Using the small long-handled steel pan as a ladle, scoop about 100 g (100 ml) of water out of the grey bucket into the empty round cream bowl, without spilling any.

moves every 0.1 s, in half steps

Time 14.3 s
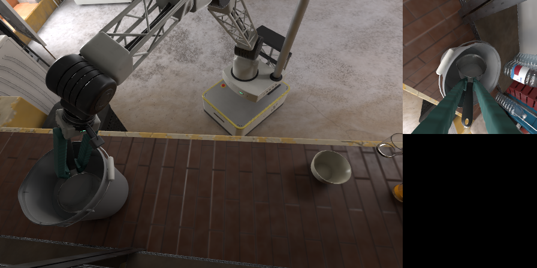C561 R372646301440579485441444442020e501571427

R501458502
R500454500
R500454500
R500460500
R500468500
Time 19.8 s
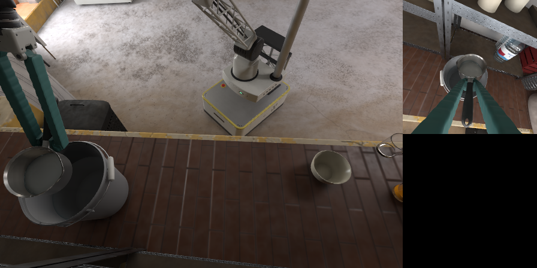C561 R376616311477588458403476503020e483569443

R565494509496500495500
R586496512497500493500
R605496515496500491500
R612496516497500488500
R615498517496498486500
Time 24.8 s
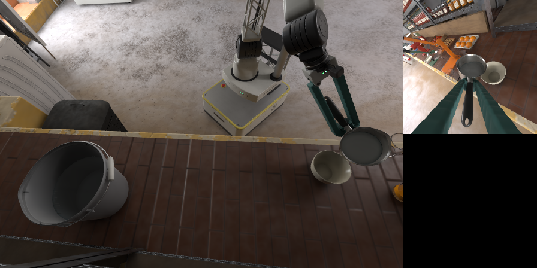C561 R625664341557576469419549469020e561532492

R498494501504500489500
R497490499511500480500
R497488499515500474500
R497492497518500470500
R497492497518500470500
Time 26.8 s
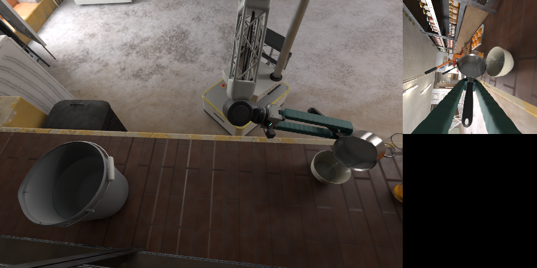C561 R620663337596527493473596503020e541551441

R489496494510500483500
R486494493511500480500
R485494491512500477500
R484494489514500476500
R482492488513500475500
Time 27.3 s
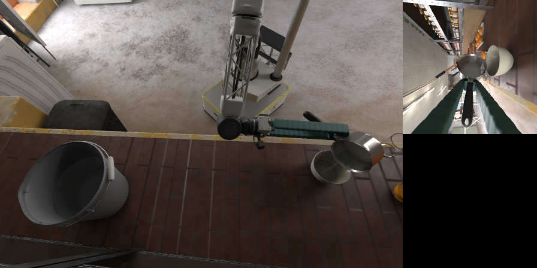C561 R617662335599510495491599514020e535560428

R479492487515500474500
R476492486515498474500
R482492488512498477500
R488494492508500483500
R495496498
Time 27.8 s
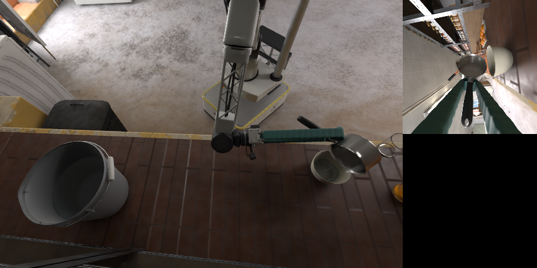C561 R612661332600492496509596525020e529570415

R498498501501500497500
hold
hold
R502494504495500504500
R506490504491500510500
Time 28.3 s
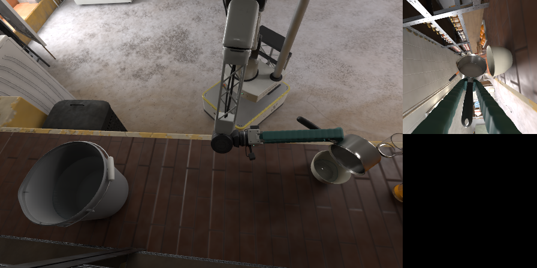C561 R612660332599491495510596526020e529570416

R510482509487500519500
R515480509483502525500
R516476511480502529500
R516474511479502531500
R516472512477500532500
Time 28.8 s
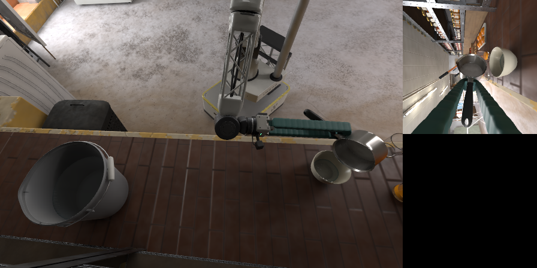C561 R615656334599514495487598513020e536556433

R516472512477500532500
R514474511477502532500
R509476511477502532500
R502480510477504532500
R494484507480504533500
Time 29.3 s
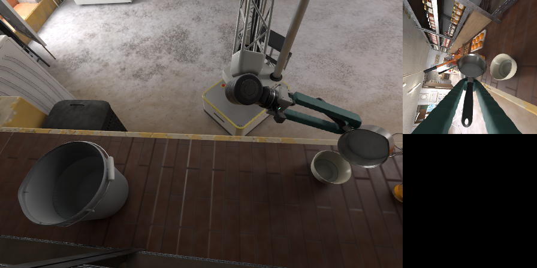C561 R618650337590542489457590495020e546543459

R480486504482508534500
R468490501484510533500
R456494500486514532500
R444502496487516534500
R431506493489518533500
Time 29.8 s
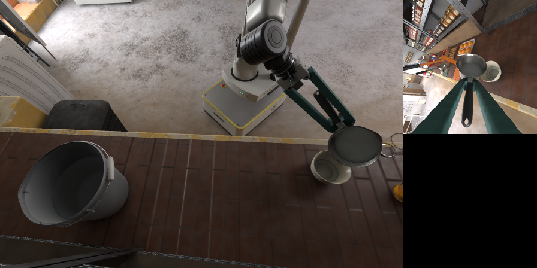C561 R611649337573564476433574491020e554534484

R426510491490520533500
R418514488492522532500
R408518486494524531500
R400524481495526528500
R396526478495526528500
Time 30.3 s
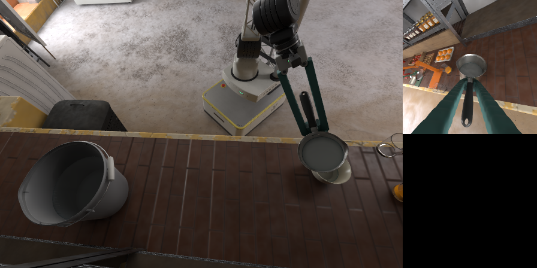C561 R590653334546579460414551503020e557531500

R394530477495528528500
R393532475497528528500
R392534473499528527500
R391538471499528527500
R391540471498528525500
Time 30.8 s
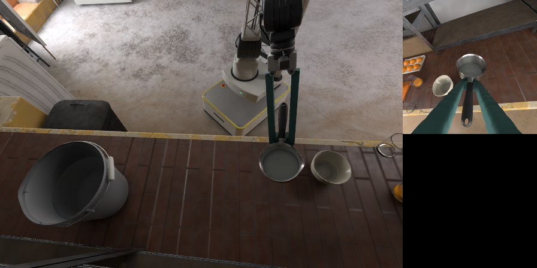C561 R562661327514586451408530525020e558531501

R394542472498528525500
R396546472498526525500
R398548471497526523500
R398550471497526523500
R402556471499526522500
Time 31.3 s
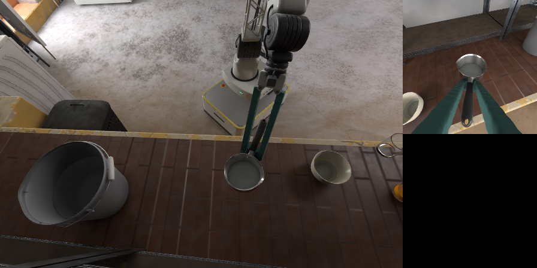C561 R534672320485585449412512547020e558533490

R414568472500522520500
R427578478499518518500
R456580489499510512500
R482574499
R495556504
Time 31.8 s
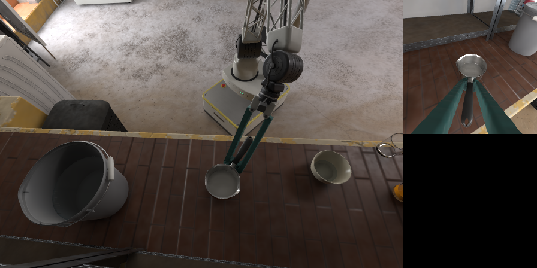C561 R517692314466581453419501559020e558537473

R497540503
R499520503
hold
hold
hold
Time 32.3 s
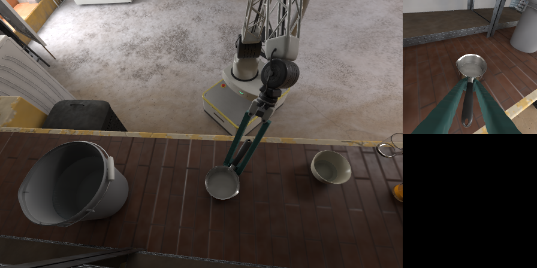C561 R517697314466582453419500559020e558538470

hold
R498500501501500502518
hold
hold
hold
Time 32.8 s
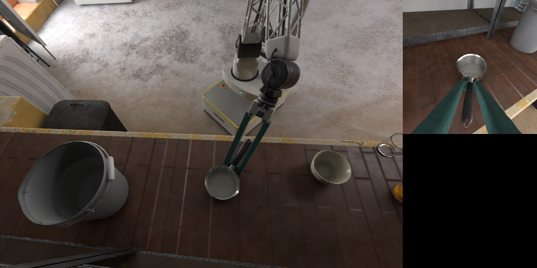C561 R517697314466582454419500559020e558538469

hold
hold
hold
hold
R502494504500500500540
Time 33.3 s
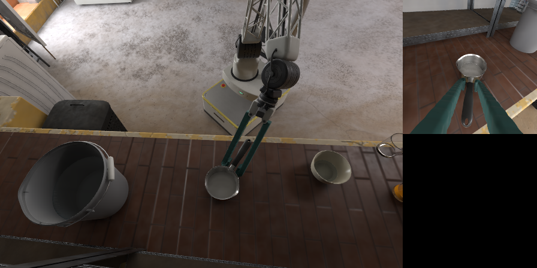C561 R517697314465582454419500559038e558538469

R506486508500500500540
R512470517500500500540
R519458524500500500540
R525442533500500500540
R528432540500500500540
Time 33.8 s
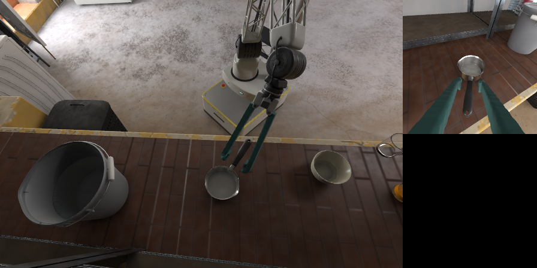C561 R520690318465581453419500559073e559535478

R528430540499500498532
R527436536
R522450530502500499500
R516466521
R507480512
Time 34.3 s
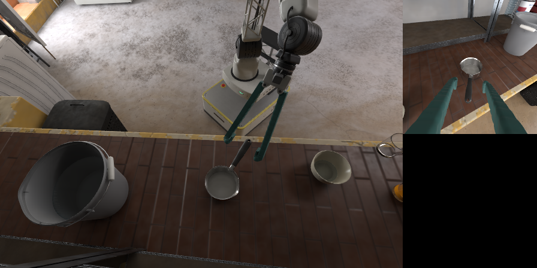C561 R527674327465581453419500559110e561532493

hold
R500498500
hold
hold
hold
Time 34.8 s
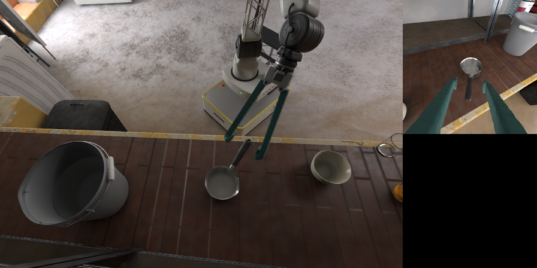C561 R527673328466582453419500559110e561532494

hold
hold
hold
hold
hold
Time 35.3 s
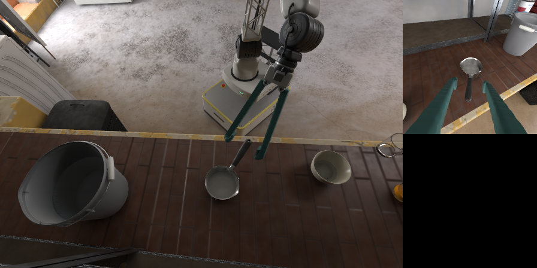C561 R527673328466581453419500559110e561532494

hold
hold
hold
hold
hold
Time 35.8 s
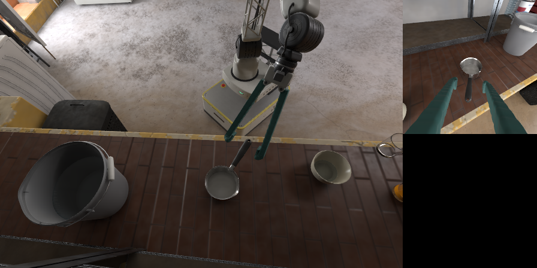C561 R527673328466581453419500559110e561532494

hold
hold
hold
hold
hold
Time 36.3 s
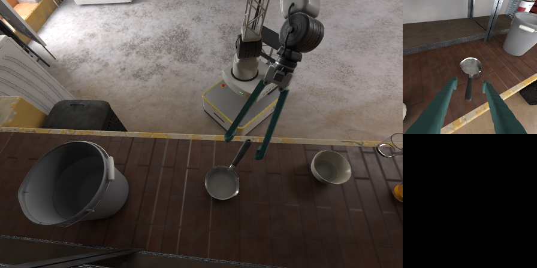C561 R527673328466581453419500559110e561532494

done
